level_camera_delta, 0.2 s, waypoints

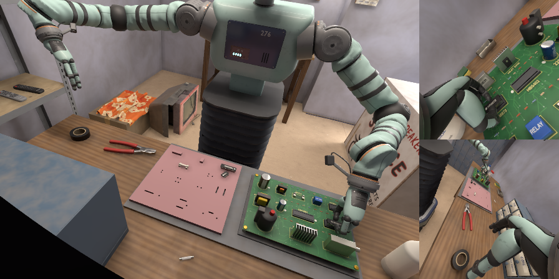R -400 324 649, 0 100 1, 66 0 -75, 81, tips 13 -10 103, 18 89 104, 3 90 105. L 379 485 297, -3 100 2, 30 -1 95, 6, tips 14 -25 91, 16 -49 92, 5 -38 55. Camera 525, 7 62 78, 99 -11 0

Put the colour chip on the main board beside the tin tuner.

Rm500500500 L500504500501500500494t501496498i501503498m500500500
